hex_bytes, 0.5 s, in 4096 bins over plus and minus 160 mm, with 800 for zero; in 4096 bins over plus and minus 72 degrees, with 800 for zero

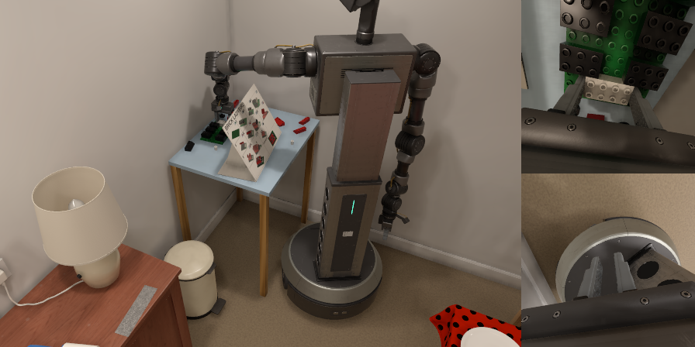R 629 1592 1442, 1 99 -16, -38 -14 -91, 20. L -199 1217 1916, 0 100 0, -94 0 35, 62. Base. Camera 2042, 0 63 77, 100 0 0

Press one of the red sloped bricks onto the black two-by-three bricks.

800800800800800800D2781480277F7F77FB8064C08018007FF
